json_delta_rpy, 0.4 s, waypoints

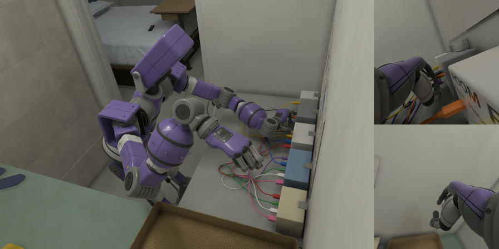R 607 -368 447, 46 -6 -89, 78 -45 43, 10, tips 17 29 107, 18 65 108, 7 43 74, -10 41 66. L 633 347 40, 30 51 -81, 0 -85 -53, 1, tips 18 -35 106, 19 -56 108, 6 -45 65, -10 -42 57. Base. Camera 724 -865 1015, -39 68 -62, 91 38 -15

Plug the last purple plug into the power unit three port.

{"right": {"position": {"x": 0.2, "y": 0.2, "z": 0.2}, "thumb": {"thumb_x": -0.1, "thumb_y": -0.8, "thumb_z": -0.4}, "index": {"index_x": -0.1, "index_y": 0.6, "index_z": 0.4}, "middle": {"middle_x": 0.0, "middle_y": 0.1, "middle_z": 0.2}, "ring": {"ring_x": 0.0, "ring_y": 0.1, "ring_z": -0.8}}, "left": {"position": {"x": 6.0, "y": 0.1, "z": 0.8}, "rotation": {"roll": 0.0, "pitch": 0.4, "yaw": 0.0}, "thumb": {"thumb_x": 0.1, "thumb_y": -3.1, "thumb_z": -1.2}, "index": {"index_x": 0.7, "index_y": 4.0, "index_z": -2.2}, "middle": {"middle_x": 0.0, "middle_y": 0.0, "middle_z": 0.1}, "ring": {"ring_x": 0.0, "ring_y": 0.0, "ring_z": 0.1}}}
